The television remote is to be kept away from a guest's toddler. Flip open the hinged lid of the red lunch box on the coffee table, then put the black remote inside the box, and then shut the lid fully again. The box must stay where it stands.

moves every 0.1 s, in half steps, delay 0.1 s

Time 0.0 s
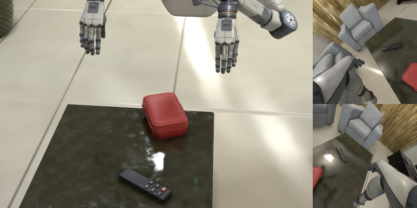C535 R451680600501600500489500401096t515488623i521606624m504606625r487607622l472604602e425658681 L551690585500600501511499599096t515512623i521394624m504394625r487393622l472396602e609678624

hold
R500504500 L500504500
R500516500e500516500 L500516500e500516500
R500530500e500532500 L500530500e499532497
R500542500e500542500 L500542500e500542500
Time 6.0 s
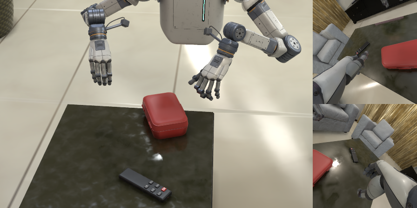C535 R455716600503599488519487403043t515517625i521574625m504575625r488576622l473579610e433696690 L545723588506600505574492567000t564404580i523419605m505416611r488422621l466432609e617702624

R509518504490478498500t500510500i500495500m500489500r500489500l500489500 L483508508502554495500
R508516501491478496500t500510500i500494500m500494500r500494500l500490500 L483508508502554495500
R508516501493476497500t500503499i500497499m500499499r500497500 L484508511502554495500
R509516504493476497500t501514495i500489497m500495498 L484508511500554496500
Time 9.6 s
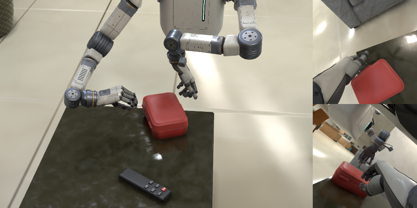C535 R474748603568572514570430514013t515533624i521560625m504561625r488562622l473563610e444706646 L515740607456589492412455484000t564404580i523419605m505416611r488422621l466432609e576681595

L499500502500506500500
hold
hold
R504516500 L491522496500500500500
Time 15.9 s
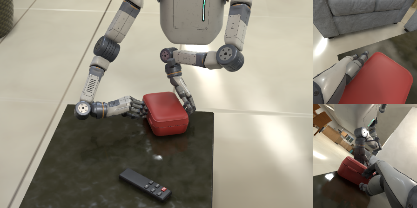C535 R481759605569570515569429516023t515533624i522570627m504572628r488562622l473563610e450709641 L514762611459577451409468525000t564404580i522413606m505415611r486424622l468430610e563702609

Ri501506501m499506502
Ri500504501m499504502
R511508500i500503500m500502501
R511514500i500503500m500502501 L487498499e499506506
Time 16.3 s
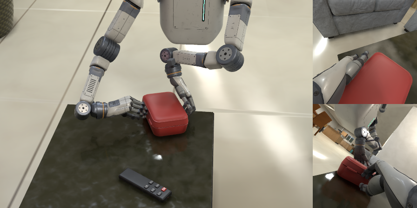C535 R481760605569571515569429516020t515533624i522567627m503569628r488562622l473563610e450709641 L514762611459577451409468525000t564404580i522413606m505416611r485424622l468430610e563702609

R509516500i499503500m500502501 L490500498e505512509
R506516501i499503501m500503501 L496500498e509512509
R500512500m500503501 L503500497505500509500e520498494
R496508500i500502501m500501501 L510498493513500515500r501506499
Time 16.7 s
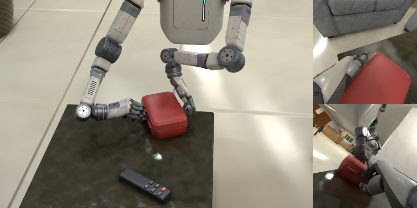C535 R481762604570570515568429516018t515533624i521565626m504566627r488562622l473563610e452708638 L514762611458577452409466525000t564404580i522416606m505416611r485425622l468430610e565704610

R495500498i500501500 L514498493523502512500
R495496496501496503500i500499500m500498500 L518498495528502506500i500500499r501503500
R497494497i500496499m500496498 L516498494530500500500i500500499r500504499
R499496497i500495499m500495498 L513500495532500501500
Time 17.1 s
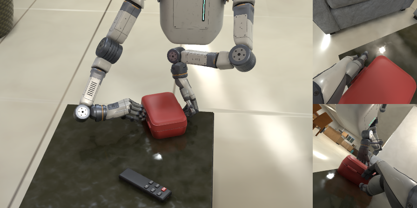C535 R480762604569571517569430517018t515533624i521566627m504566628r488562622l473563610e453707635 L517762610453581466412457519000t564404580i523419605m505416611r486430621l468430610e573701606

Rm500496498 L509498495532500501500
Ri500498499 L504496495529500500500
L502498496518500499500
hold
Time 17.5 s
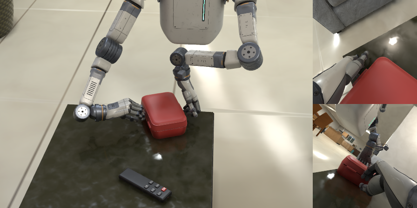C535 R480761604568571517569430517013t515533624i521561625m504561625r488562622l473563610e453707635 L519762610453587485412454509000t564404580i523419604m505416611r485433620l468430610e580698604

hold
hold
Lr502499501l499510499
Lr502496501l498510499
Lr502495501l498507499
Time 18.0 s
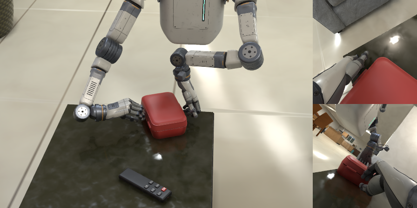C535 R480761604568571517569430517013t515533624i521561625m504561625r488562622l473563610e453707635 L519762610453587486412453508000t564404580i523419604m505416611r487432621l467435609e580697603

Lr500495501
hold
hold
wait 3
R499500506501498498500 L491502500507494499500
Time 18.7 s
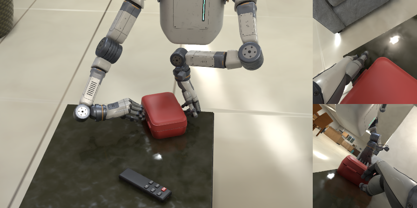C535 R480761604568571517569430517013t515533624i521561625m504561625r488562622l473563610e453707635 L519762610453587486412453508000t564404580i523419604m505416611r487427622l465439608e580697603

R501500513501496498500 L485502500512488497500
R504502511 L481502498512492497500
R507502505 L482500496507498499500
R510502502 L481498494
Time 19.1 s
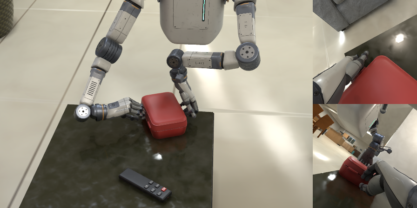C535 R480762605569570518568429518013t515533624i521561625m504561625r488562622l473563610e452707636 L516763610455589489411455500000t564404580i523419604m505416611r487427622l465439608e577698604

R510504502 L481496494l501501501
R512506503 L479496493r501501500l502503501
R514510504m501503501 L477494492r502504499l503507500
R515512505 L474494490i500502500r502507499l504512498
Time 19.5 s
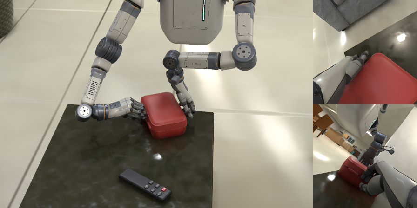C535 R481761606569570518568429518010t515533624i521559624m504557624r488562622l473563610e452708638 L514763609456589491410456500000t564404580i523418605m505416611r487424622l464435610e574698604

R519514506i500504502m500507503 L472494490r502512498
Ri500506502m500509504 Lr502515497
Ri501508503m500511505r500501500 Lr502516496
Ri501509503m500513505 Lr501517496
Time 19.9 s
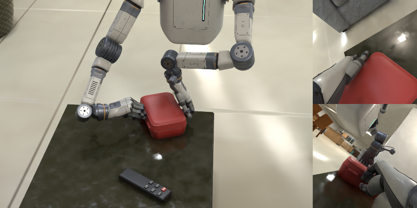C535 R481761605570570517568428517007t515533624i521555624m504554622r488560622l473563610e452709638 L513763609458590492409458501000t564404580i523416605m505416611r488423622l465434610e573697603

Ri501510503m500514506
Ri501511503m500516506r500501500 L475492493497496507500
R520516509i501512503m500517506 L474492495488496508500
Ri501513503m499518506 L473492497480496506500
R521518507i501514503m499519506 L472492499475494507500
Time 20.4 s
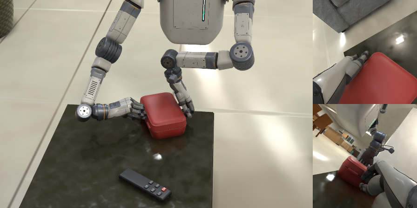C535 R481761605570570517568428517008t515533624i521556624m504555623r488562621l473563610e452709638 L513762609458590488410458503000t564404580i523416605m505416611r487424622l465435610e573697604

Ri501515503m499520505 L470492498473494506500
R523518508i501515503m499520505 L470492498473494506500r502516496
Ri501515503m499520505 L469494495473494508500
Ri501515503m499520505 L470494493473494508500r503515497
